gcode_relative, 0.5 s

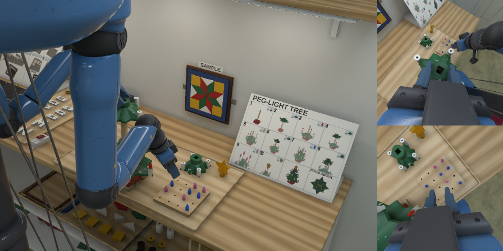R 408 -253 139, 32 -26 -91, -64 -77 0, 25. L 457 -40 342, 14 -65 -74, -98 -21 0, 42. Base. Camera -604 -678 989, 80 30 -52, 37 -93 4

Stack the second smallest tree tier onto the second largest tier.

T2 G91 G1 X0.1 Y-0.1 Z-59.0 A0.0 B0.0 C0.0 S32.1
